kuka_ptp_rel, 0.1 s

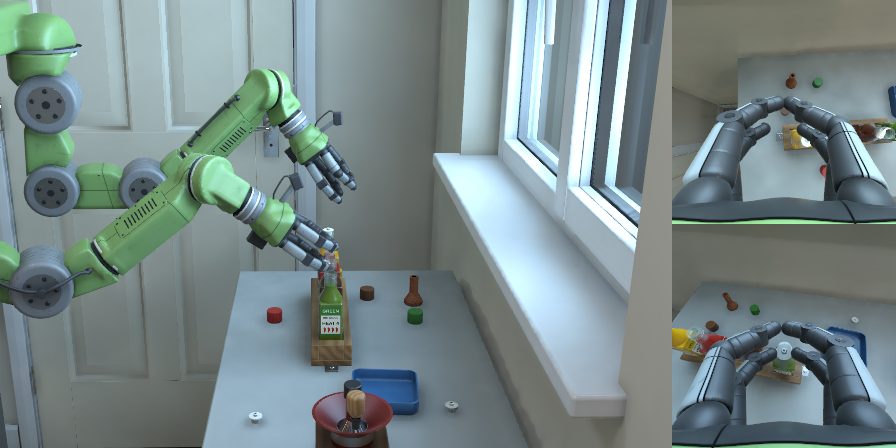R joints -33 7 48 70 21 -85 118, 639 143 199, 71 38 -59, 47 -88 0, 0, tips 18 -10 144, 18 5 142, -18 16 145, -18 -16 146. L joints 26 -3 78 58 49 -119 119, 601 410 239, 60 12 -79, 20 -98 0, 0, tips 18 6 145, 18 -7 145, -18 -24 147, -18 24 147. Torso joints 624. Base. Camera 1005 -1178 719, -24 92 -32, 97 26 1

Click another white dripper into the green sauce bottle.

R: PTP_REL {A1 0.10, A2 0.45, A3 -0.29, A4 -0.45, A5 -0.06, A6 0.37, A7 -0.20}
